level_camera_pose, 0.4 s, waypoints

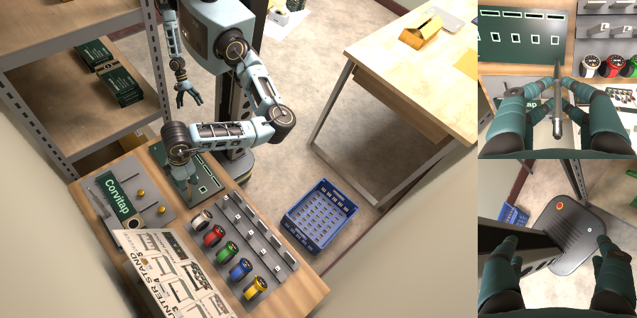R -156 1289 1141, 30 79 -53, -88 45 16, 112, tips 19 -66 131, 19 66 131, -19 66 131, -19 -66 131. L -97 834 428, 0 100 0, 62 0 -78, 9, tips 19 13 130, 19 -13 130, -19 -6 128, -19 5 128. Base. Camera 1880, 8 85 52, 100 -9 0
R461822535530579447412545516112t500500500i500500500m500500500r500500500 L476709357500600500562500422009t500500500i500500500m500500500r500500500 B500500500

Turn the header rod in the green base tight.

L475708362500600500460500408000t500491496i500514494m500507497r500493497
